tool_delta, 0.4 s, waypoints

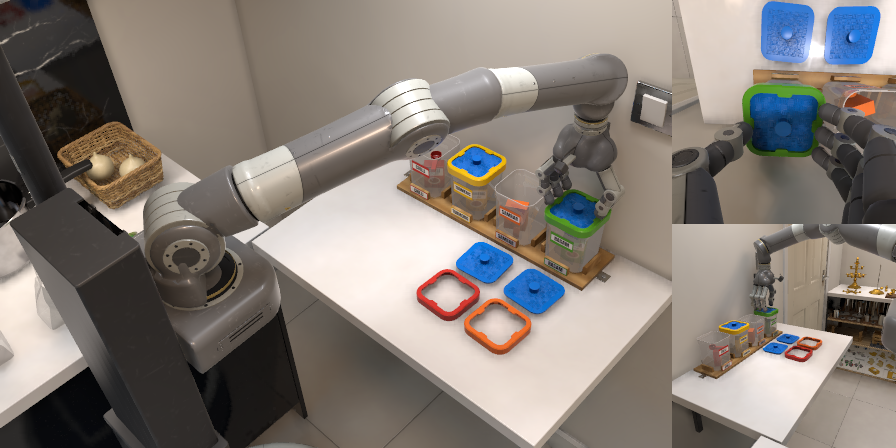R 377 1017 1131, 0 100 0, -68 0 73, 75, tips 0 -50 176, 30 48 178, 0 48 178, -30 48 178. Camera 1193, -8 67 74, 99 11 0

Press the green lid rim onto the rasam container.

R500500511500500500502t500498500i500501500m500501500r500501500
